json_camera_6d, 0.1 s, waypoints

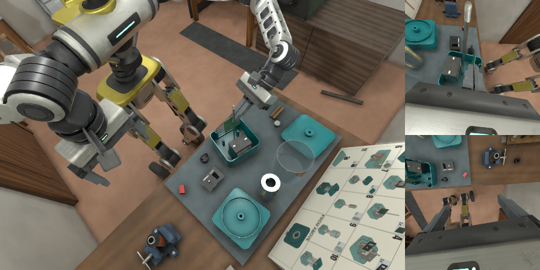R -161 44 440, 14 47 87, -57 76 -32, 110. L 100 -56 650, -53 70 47, -53 -71 47, 1. Base. Camera 707, -14 -47 -87
{"right": {"position": [-0.161, 0.044, 0.440], "rotation": [0.809, 0.454, -0.373, -0.571, 0.758, -0.316], "gripper": 0.110}, "left": {"position": [0.100, -0.056, 0.650], "rotation": [-0.666, 0.001, -0.746, -0.526, -0.709, 0.469], "gripper": 0.001}, "base": [0.000, 0.000, 0.000]}

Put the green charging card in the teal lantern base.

{"right": {"position": [-0.161, 0.044, 0.440], "rotation": [0.809, 0.454, -0.373, -0.571, 0.758, -0.316], "gripper": 0.110}, "left": {"position": [0.096, -0.048, 0.656], "rotation": [-0.661, 0.003, -0.750, -0.538, -0.699, 0.472], "gripper": 0.000}, "base": [0.000, 0.000, 0.000]}
